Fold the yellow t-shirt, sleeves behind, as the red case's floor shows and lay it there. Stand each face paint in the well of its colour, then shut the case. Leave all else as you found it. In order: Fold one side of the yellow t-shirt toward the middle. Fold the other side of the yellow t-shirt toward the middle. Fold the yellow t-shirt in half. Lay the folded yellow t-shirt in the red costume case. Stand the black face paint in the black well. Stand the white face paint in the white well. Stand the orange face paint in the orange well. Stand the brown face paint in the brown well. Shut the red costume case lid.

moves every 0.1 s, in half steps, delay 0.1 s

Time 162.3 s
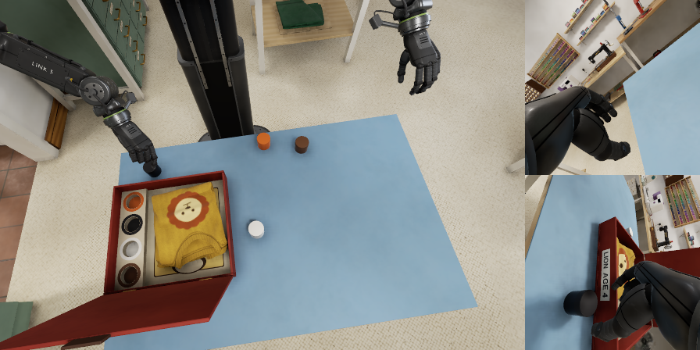C567 R410663335478591464585500448037t513505605i513574605m505537563r491534556l482533550e339580379 L584631367508597476471526592040t512487604i518434605m503434605r490434602l477432592e576529432

R500538502500502500500
R498534502
R500532502
R498528500500502500500
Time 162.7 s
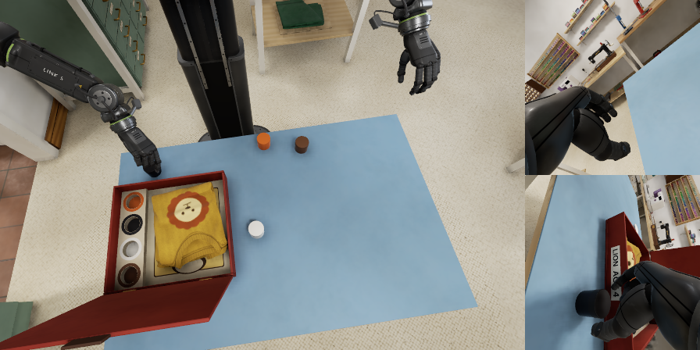C567 R409670335478591464585500447037t513505605i513574605m505537563r491534556l482533550e342584381 L584631367508597476471526592040t512487604i518434605m503434605r490434602l477432592e576529432

R500522500
hold
hold
hold
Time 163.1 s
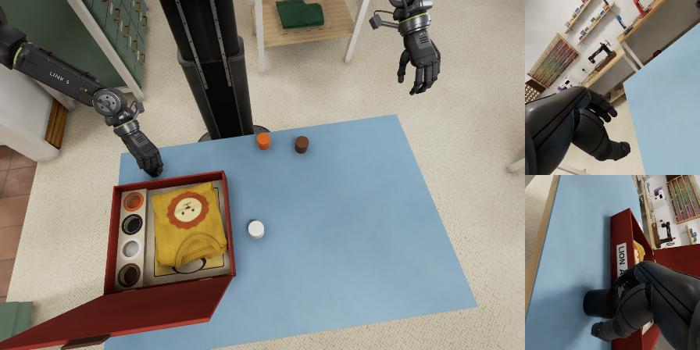C567 R410673335478591464584500446037t513505605i513574605m505537563r491534556l482533550e344586381 L584631367508597476471526592040t512487604i518434605m503434605r490434602l477432592e576529432

Ri500498500
Rt500504500i500494500
hold
Rt500504500i500495500
Rt500504500i500495500
Rt500504500i500495500
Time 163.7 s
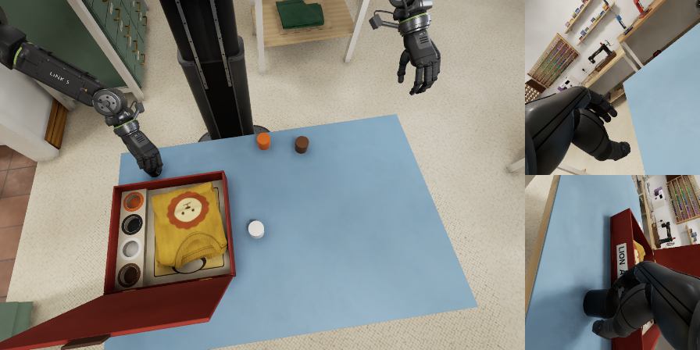C567 R410673335478591464584500446031t513509605i513568605m505537563r491534556l482533550e344586382 L584631367508597476471526592040t512487604i518434605m503434605r490434602l477432592e576529432

Rt500504500i500495500
Rt500504500i500495500
Rt500504500i500495500
Rt500503500i500497500
Rt500508499i500493499m500500498r500500498l500500499
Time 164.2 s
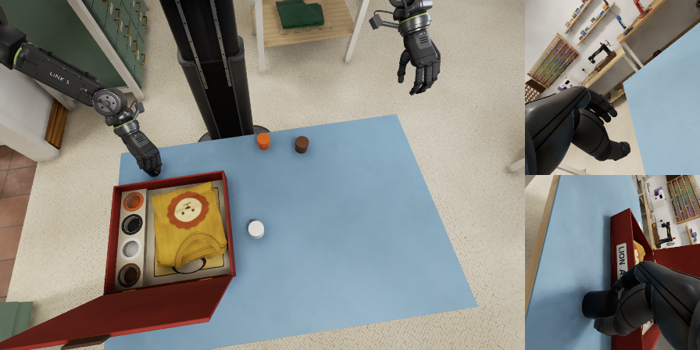C567 R410673335478591464584500446024t513513605i513563606m505536562r491534555l482533550e344586382 L584631367508597476471526592040t512487604i518434605m503434605r490434602l477432592e576529432

Rt500512498i501489498m500500497l501500498
Rr500500497
Rt501514498i502486497m500500497l501500498
Rm500500497r500500498l501500498
Rr500500498
Rt501514498i501486497m500500497r500500498l500500498
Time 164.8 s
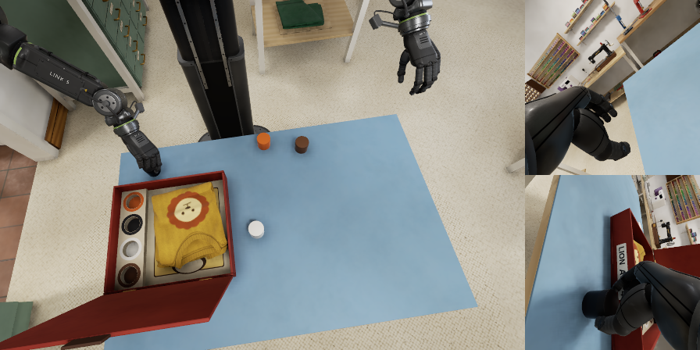C567 R410673335478591464584500446023t513514604i513562605m505537558r491534552l483533547e344586382 L584631367508597476471526592040t512487604i518434605m503434605r490434602l477432592e576529432

Ri501485497r500500498l500500498
Rm500500497r500500498
Rr500501498l500500498
hold
Rt501515497i502486497m500501498r500501498l500501499
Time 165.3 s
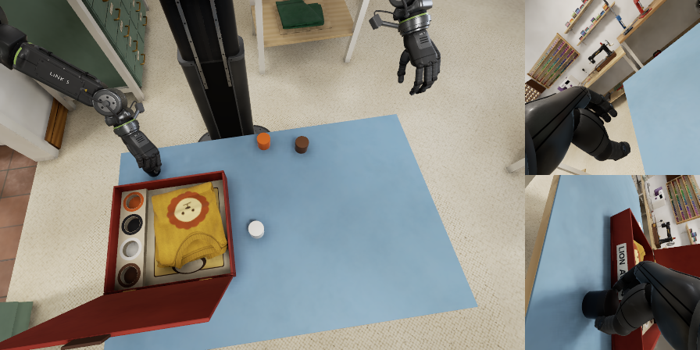C567 R410673335478591464584500446023t513514605i512562605m505537555r492533550l482533545e344586382 L584631367508597476471526592040t512487604i518434605m503434605r490434602l477432592e576529432

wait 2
R498490502
R500480502
R500468500500502500500r500501499l500501499
R498460500
